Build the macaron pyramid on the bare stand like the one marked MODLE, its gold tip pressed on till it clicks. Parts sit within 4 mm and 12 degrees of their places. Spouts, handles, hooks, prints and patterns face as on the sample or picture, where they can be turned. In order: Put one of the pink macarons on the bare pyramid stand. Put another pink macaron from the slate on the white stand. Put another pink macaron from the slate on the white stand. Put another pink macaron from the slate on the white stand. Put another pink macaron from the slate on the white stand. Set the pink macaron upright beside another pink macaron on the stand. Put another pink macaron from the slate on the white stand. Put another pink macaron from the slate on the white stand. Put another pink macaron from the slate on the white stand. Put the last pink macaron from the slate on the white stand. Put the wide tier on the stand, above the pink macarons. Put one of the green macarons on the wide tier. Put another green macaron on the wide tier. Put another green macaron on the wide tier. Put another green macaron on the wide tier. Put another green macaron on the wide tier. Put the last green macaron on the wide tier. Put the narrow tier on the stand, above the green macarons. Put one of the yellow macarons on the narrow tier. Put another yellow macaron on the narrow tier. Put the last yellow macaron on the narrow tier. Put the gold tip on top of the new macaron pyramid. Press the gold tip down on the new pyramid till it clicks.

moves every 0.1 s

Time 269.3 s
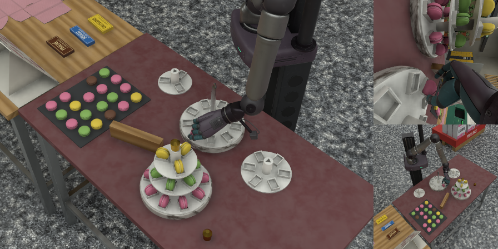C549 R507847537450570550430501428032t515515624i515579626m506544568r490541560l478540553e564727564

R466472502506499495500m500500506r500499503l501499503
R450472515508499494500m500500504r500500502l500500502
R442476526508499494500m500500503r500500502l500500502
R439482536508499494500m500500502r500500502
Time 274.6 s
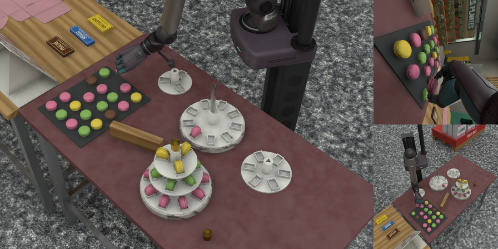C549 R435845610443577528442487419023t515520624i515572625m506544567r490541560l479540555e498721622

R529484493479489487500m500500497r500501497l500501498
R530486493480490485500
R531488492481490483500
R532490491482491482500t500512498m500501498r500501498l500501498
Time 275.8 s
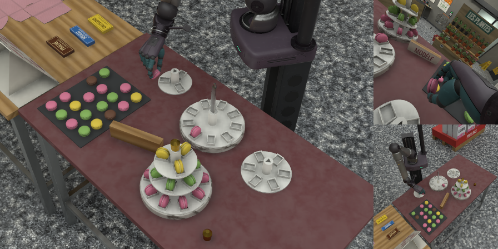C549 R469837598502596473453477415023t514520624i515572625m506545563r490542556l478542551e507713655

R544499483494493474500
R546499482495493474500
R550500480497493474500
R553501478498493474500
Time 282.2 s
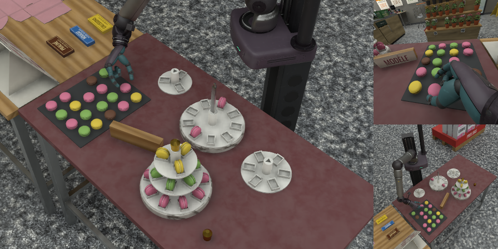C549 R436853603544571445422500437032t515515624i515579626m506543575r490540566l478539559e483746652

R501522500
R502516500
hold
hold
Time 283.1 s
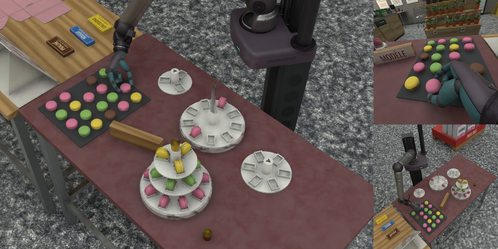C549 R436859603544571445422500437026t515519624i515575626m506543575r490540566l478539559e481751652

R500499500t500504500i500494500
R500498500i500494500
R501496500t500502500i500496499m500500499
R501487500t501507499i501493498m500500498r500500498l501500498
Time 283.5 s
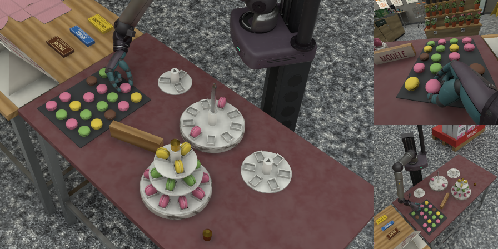C549 R436859603544571445422500437024t515519624i515572626m506543574r490540566l478539559e481751652

R501475499t501512498i502489497m500500497r500500497
R499459495500500501500m500500497l501501497
R497446489499499502500t501513498i501488498m500500497r500500497e515462493
R496438481498498506500m500500497r500500497l501500498e518459492
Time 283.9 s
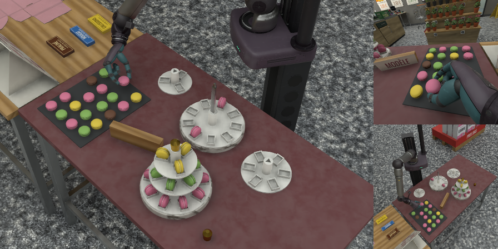C549 R435846601543571444422498437022t515520624i515572625m506543570r491540562l479540556e484742650

R496435473496496509500m500500497r500500497l500500498e520460493
R499437464495495514500
R503442457493494518500m500500497r500500497l500500498
R508449452493495522500
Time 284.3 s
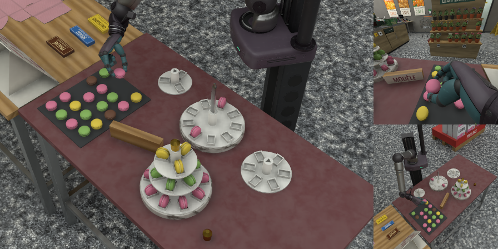C549 R435827589535574442427482434022t515520624i515572625m506543567r491540559l479540554e491730648

R514456449493495524500m500500497r499501498l500501498
R520463448495496525500
R525468448496497525500e518479500
R531473448498498525500m500501498r500501499l500501499
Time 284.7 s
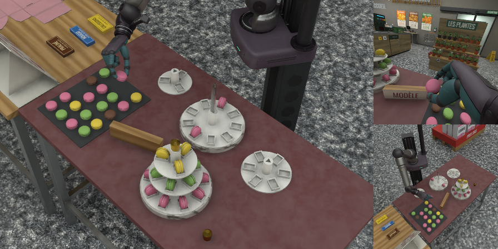C549 R440815572517577438438460433022t515520624i515572625m506543564r490541557l478541552e497721647

R535477448499499526500
R540482448502500526500
R545486448505500525500m500501500r500501499
R549490450508501524500
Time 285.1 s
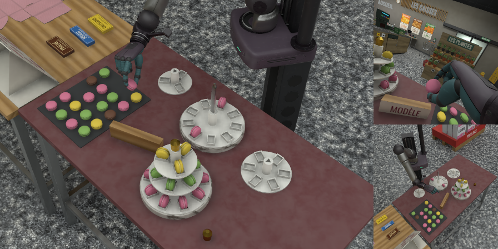C549 R452809556495579439452445432023t515520624i515572625m506545563r490542556l478542551e503715645

R551493453510501524500
R552496457512501523500
R553499460514501522500
R553502464516501521500
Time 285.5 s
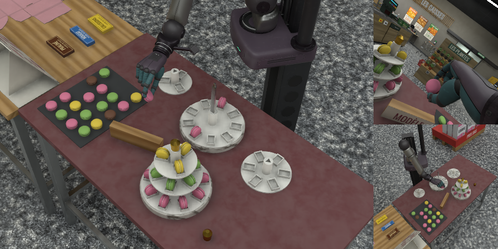C549 R469808542474582449466443425023t515520624i515572625m506545563r490542556l478542551e511708632

R553504467518501520500
R552507472519501519500
R552509475520500518500
R552511479521499516500
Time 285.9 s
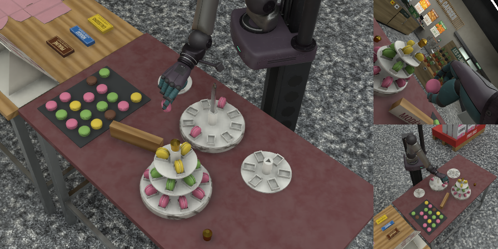C549 R485811533456583466477453415023t515520624i515572625m506545563r490542556l478542551e523702616

R551513482521499515500
R551516486522498515500
R551519489522497514500
R551524493523497514500
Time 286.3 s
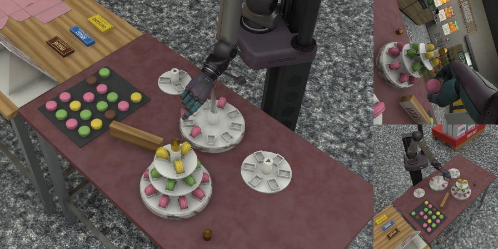C549 R500816529443580484485471406023t515520624i515572625m506545563r490542556l478542551e535701604

R550529497523496513500
R550537502523496512500
R548545506521496511500
R541552511517497509500
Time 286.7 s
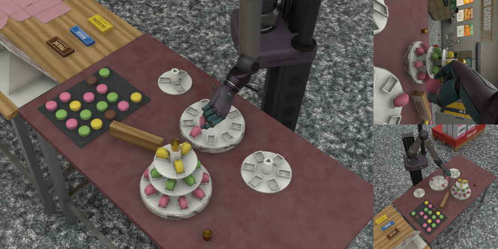C549 R515828530432574500492492401023t515520624i515572625m506545563r490542556l478542551e544706590

R532555512512498506500
R520551511
R512542508503499501500
R506527505
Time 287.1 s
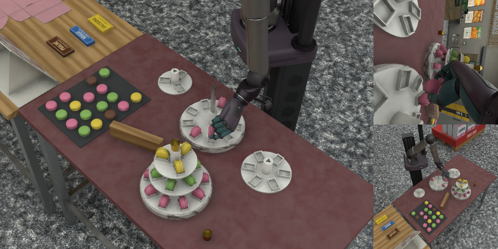C549 R521842533429571505493500400023t515520624i515572625m506545563r490542556l478542551e546717575

R503514503
hold
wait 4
R500499501
R499499501
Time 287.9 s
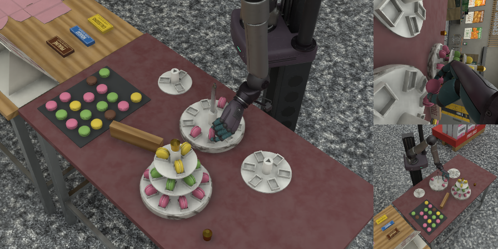C549 R522846534429571504494500400023t515520624i515572625m506545563r490542556l478542551e546721572

hold
hold
hold
R500505502
R500511502
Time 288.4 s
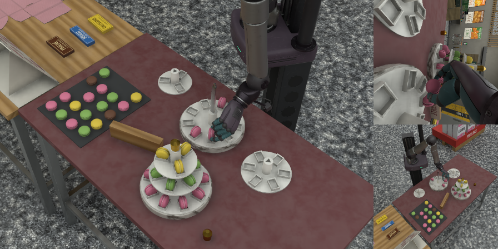C549 R522846534429571504494500400023t515520624i515572625m506545563r490542556l478542551e546721572

R500514502
R500514501
hold
R501505501
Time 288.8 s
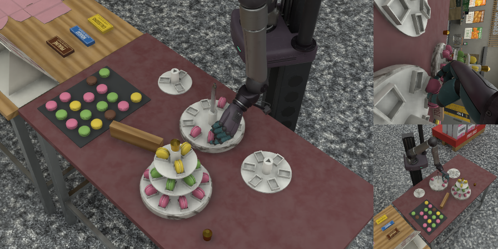C549 R521851534429571504494500400023t515520624i515572625m506545563r490542556l478542551e545725568

hold
hold
R500500501
hold
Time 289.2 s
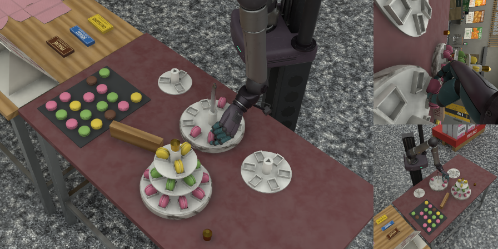C549 R522851534429571504494500400023t515520624i515572625m506545563r490542556l478542551e545725568

Rt500510498i501491498r500501500
R500499501t500503500i500497500
R500498501t500499500i500501500r500499500
R500497501t500497500i500503500r500499500
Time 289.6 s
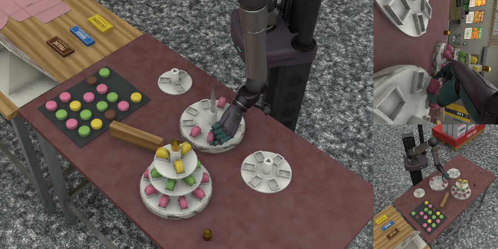C549 R521851534429571504494500400025t515519625i514573626m506545563r490542556l478542551e545725568

R500495501t500495500i500505500
R500488500t500495500i500506500m500499505r500500503l500499501
R499477498t500497500i500504500m500500506r500499504l501498505
R493462494m500500506r500499507l500499504
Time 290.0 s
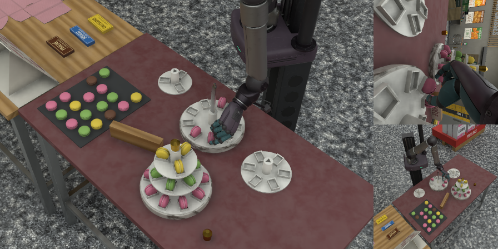C549 R521847533429571504494500400033t515514624i514579625m506545568r490541560l479540554e545722570

R484450491m500500506l500499503
R472445488500501500500t500501500m500499505r500500504l500500502
R460445487500502500500
R449450490500504501500r500500502l500500502
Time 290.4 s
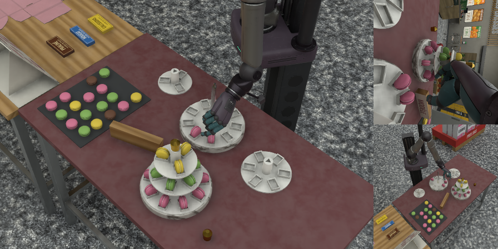C549 R512830529429571506493500400032t515515624i514579625m506544574r490541565l478540557e546710584

R441456495500504501500m500500501
R435464502500504501500l500500502
R431470508500504501500
R430476515500505502500l501499501
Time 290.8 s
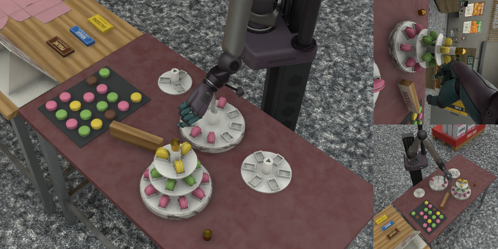C549 R491819529429570509488501401032t515515624i514579625m506544574r490540566l478540559e543704593

R429480520500505502500
R431485525500505502500
R432488529500505502500
R433492534500505502500
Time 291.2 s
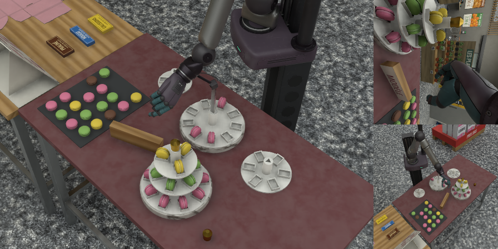C549 R469814536428568513482500402032t515515624i514579625m506544574r490540566l479539559e537703598

R434495538500505501500
R436498541500505501500e466506521
R438500544500505502500
R441503547500505502500
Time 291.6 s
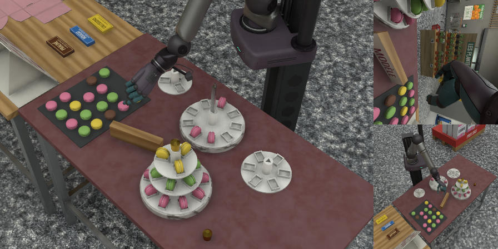C549 R448814548428567517477500403032t515515624i514579625m506544574r490540566l479539559e527705604

R443505550500504502500
R447508553500504501500
R450511555500505501500
R454516558500505501500
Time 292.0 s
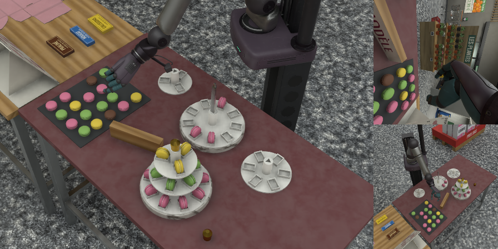C549 R430817564428566521472500404032t515515624i514579625m506544574r490540566l479539559e516708612

R459521559500505502500
R465526561500504502500
R471532561500504502500
R480539560500504501500e465527536
